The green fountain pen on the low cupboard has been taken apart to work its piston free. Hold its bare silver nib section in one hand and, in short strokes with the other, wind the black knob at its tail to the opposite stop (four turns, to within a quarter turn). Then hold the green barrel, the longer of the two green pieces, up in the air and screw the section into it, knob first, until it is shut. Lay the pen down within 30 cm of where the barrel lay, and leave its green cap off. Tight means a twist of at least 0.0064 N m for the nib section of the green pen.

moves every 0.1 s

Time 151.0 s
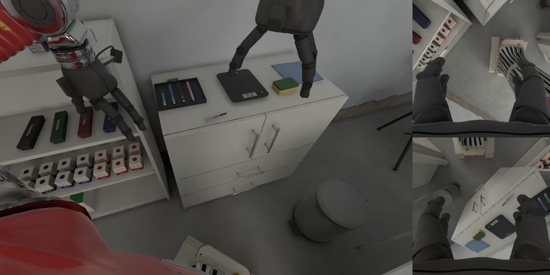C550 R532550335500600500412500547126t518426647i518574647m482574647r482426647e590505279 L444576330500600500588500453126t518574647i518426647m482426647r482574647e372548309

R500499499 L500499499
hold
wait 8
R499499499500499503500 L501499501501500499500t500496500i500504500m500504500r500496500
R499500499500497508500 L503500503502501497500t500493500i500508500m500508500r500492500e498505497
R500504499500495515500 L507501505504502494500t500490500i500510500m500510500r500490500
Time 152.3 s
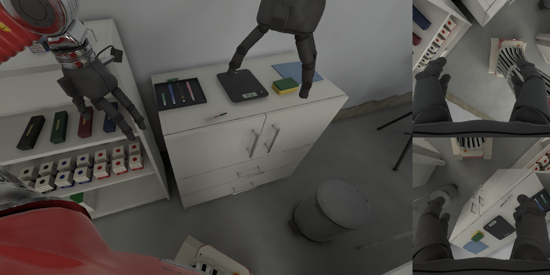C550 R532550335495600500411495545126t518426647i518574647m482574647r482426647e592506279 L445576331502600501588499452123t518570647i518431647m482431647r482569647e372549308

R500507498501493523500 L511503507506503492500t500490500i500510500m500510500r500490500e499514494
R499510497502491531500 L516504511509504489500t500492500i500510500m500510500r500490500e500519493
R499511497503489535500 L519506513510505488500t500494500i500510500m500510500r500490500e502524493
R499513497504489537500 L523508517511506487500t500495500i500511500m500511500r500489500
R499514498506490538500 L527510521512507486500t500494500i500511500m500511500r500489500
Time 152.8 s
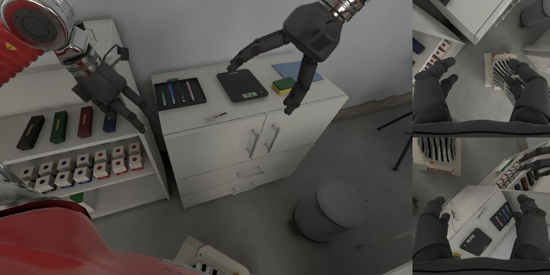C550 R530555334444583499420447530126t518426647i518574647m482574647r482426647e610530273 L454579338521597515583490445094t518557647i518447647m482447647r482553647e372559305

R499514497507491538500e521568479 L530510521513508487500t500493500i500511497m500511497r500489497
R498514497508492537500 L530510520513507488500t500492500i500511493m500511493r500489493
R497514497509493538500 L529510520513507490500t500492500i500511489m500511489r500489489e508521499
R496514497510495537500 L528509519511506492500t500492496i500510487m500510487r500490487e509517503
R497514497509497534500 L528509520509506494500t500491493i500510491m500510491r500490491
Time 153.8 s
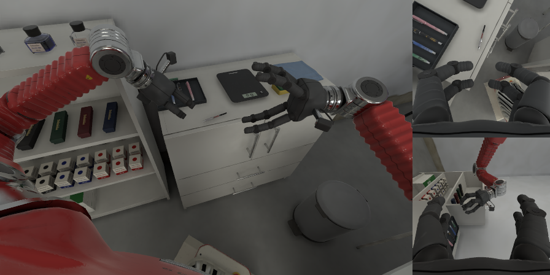C550 R527564333400501498499400500126t518426647i518574647m482574647r482426647e608582257 L483589358544584531566494425033t518529631i518480630m482480630r482520630e386572316

L530508521498506510500t500494500i500504500m500504500r500496500e553522535
L532508522495507512500t500495500e555509537
L531508521493507514500t500493500i500502500m500502500e554498537
L530508521492507516500e552487536
L530508521492507516500t500495500e549478534
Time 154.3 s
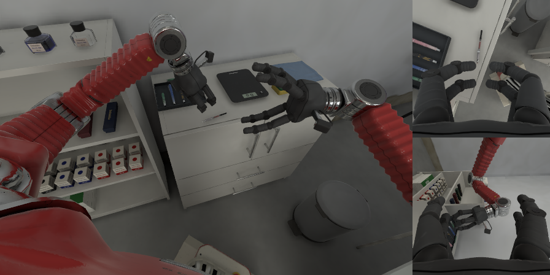C550 R527565332400500498500400500126t518426647i518574647m482574647r482426647e608583257 L499595369527595518556500417020t518519631i518484630m482484630r482516630e414575335

L527506520492506515500t500499499i500503499m500503499r500497499e545474529
L524505517492506514500t500497498i500507497m500507497r500492497e542473524
L521504514493505512500t500500499i500501500m500501500r500500501e537475518
L516503511494504509500t500499501i500498501m500498501r500503501e530479512
L510502507496502506500i500496502m500496502e521484508
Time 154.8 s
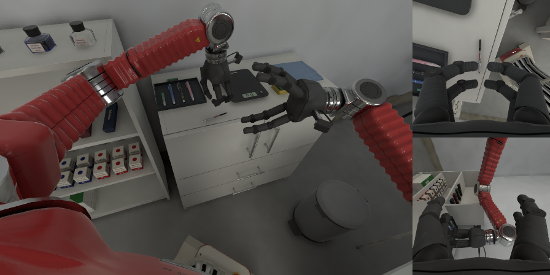C550 R527565332400500498500400500126t518426647i518574647m482574647r482426647e608582257 L510599378504600502548500412014t518517630i518486630m482486630r482514630e435562346

L505500503497501504500e513489505
R499499499
L500498500
hold
hold
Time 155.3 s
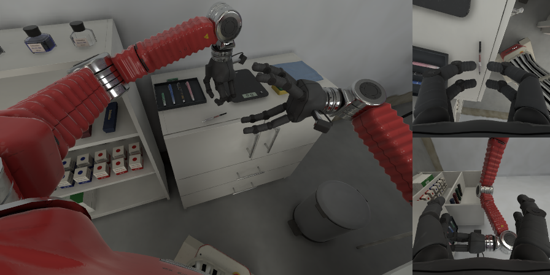C550 R527565332400500498500400500126t518426647i518574647m482574647r482426647e608583257 L512599379500600500547500412016t518516631i518484631m482484631r482516630e438559347

hold
hold
R499498498 L500498499
R499497498 L500497499
hold
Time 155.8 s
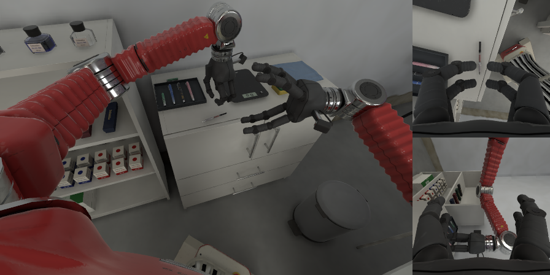C550 R526564332400500498500400500126t518426647i518574647m482574647r482426647e608583257 L512599379500600500547500412016t518516631i518484631m482484631r482516630e438559347

L499498499
hold
hold
hold
hold
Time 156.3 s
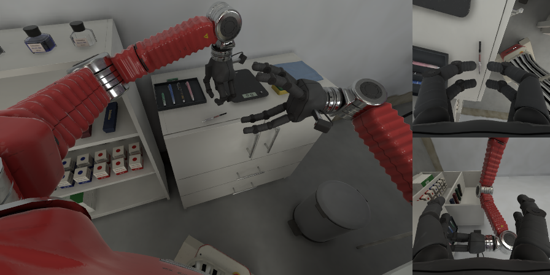C550 R526564332400500498500400500126t518426647i518574647m482574647r482426647e608582257 L512599379500600500547500412016t518516631i518484631m482484631r482516630e438559347

hold
hold
hold
hold
hold
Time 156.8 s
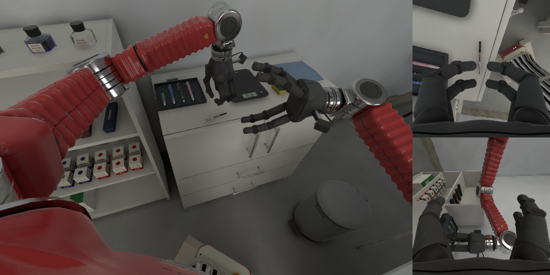C550 R526564332400500498500400500126t518426647i518574647m482574647r482426647e608582257 L511599379500600500547500412016t518516631i518484631m482484631r482516630e438559347

hold
hold
Rt500503500i500497500m500497500r500503500 L500502499
Rt500507500i500493500m500493500r500507500 L499506499e496498500
Rt500510500i500491500m500491500r500509500 L499514500e495497500
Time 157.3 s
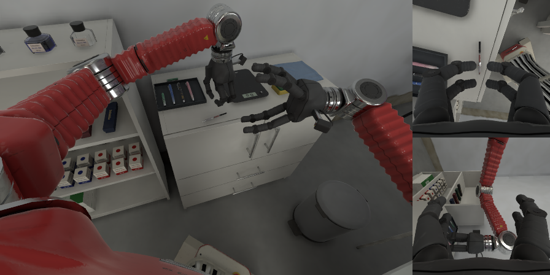C550 R526564332400500498500400500124t518430647i518570647m482570647r482430647e608582257 L512601378500600500547500412016t518516631i518484631m482484631r482516630e438559347

Rt500510500i500490500m500490500r500510500 L498521501501501500500e495501499
Rt500509500i500490500m500490500r500510500 L498529501
Rt500506500i500490500m500489500r500510500 L498533500
Rt500505500i500489500m500489500r500511500 L498531500
Rt500505500i500489500m500489500r500511500 L498526500
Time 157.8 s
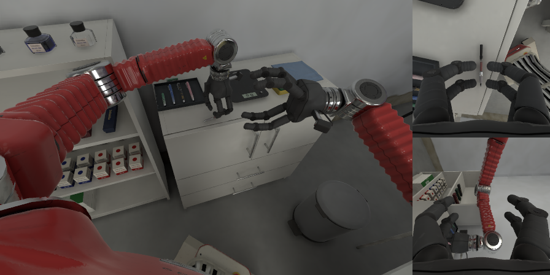C550 R526564332400500498500400500094t518443647i518554647m482553647r482446647e608583257 L511616379500600500546500411016t518516631i518484631m482484631r482516630e436563346

Rt500507500i500489499m500489498r500511499 L499519500
Rt500507500i500489494m500489493r500511494 L500513499500501500500
Rt500508500i500489489m500489489r500511489 L500508499
Rt500508497i500490486m500490486r500510486 L500504499
Rt500509493i500491489m500491490r500509489
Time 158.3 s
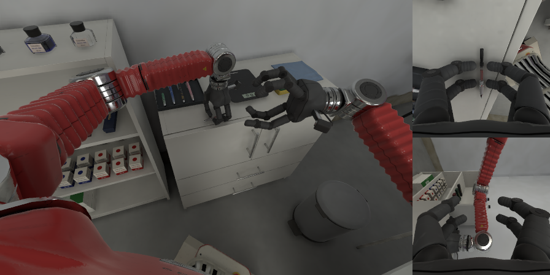C550 R526564332400500498500400500063t518455646i518535636m482534636r482465636e608583257 L511623379500600500545500411016t518516631i518484631m482484631r482516630e436566345

Rt500509490i500491494m500491495r500509494
Rt500509488i500490498m500490499r500510498
Rt500509491i500489500m500489500r500511500
Rt500509494i500495500m500495500r500505500
Rt500508498i500495500m500495500r500505500
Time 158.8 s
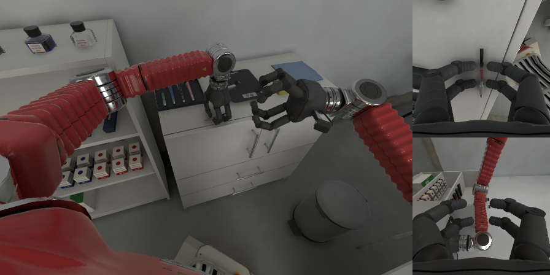C550 R526564332400500498500400500036t518469632i518522631m482521631r482478631e608583257 L511623379500600500545500411016t518516631i518484631m482484631r482516630e436566345

Rt500508499
hold
Rt500504500
Rt500504500
Rt500501499i500496498m500496498r500504498
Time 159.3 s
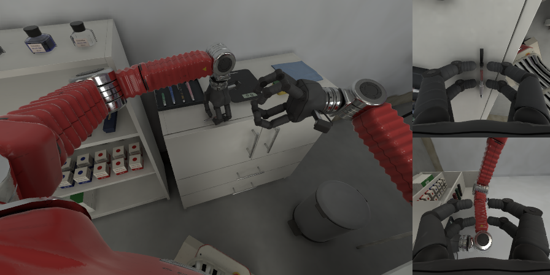C550 R526564332400500498500400500022t518480631i518518631m482518631r482482631e608583257 L511623379500600500545500411016t518516631i518484631m482484631r482516630e436566345

Rt500501500i500499500m500500499r500501500
Rt500501500m500501500
Ri500502501r500498501
hold
Lt500496500i500503500m500503500r500497500
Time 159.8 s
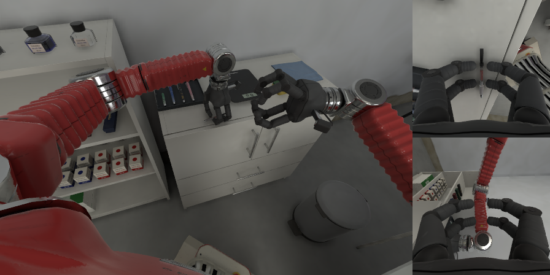C550 R526564332400500498500400500020t518481630i518518630m482518630r482482630e608583257 L511623379500600500545500411016t518516631i518484631m482484631r482516630e436566345

Lt500494500i500505500m500505500r500495500
Li500505500
Lt500496500i500505500m500505500r500495500
Lt500497500i500505500m500505500r500495500
Lt500497500i500505500m500505500r500495500
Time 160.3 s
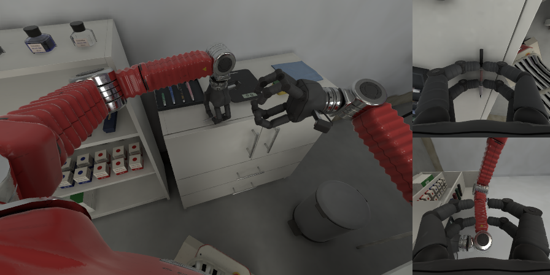C550 R526564332400500498500400500020t518481630i518518630m482518630r482482630e608583257 L511623379500600500545500411002t518509630i518490631m482490630r482510630e436566345

Lt500501500i500501500m500501500r500499500
Lt500500499i500503498m500503498r500497498
Lt500497497i500505496m500506496r500494496
hold
Lm500505497
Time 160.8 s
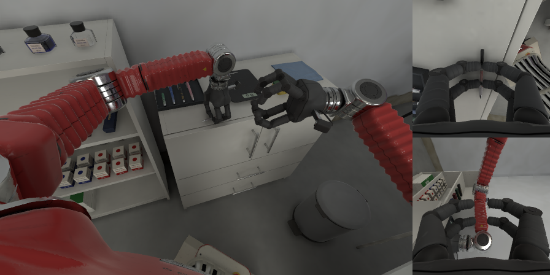C550 R526564332400500498500400500020t518481630i518518630m482518630r482482630e608583257 L511623379500600500545500411000t518509629i518492630m482491630r482509630e436566345

Lt500498499i500504498r500495498
hold
hold
R499497499 L499498500
R499493499e493503500 L499494500e500494500
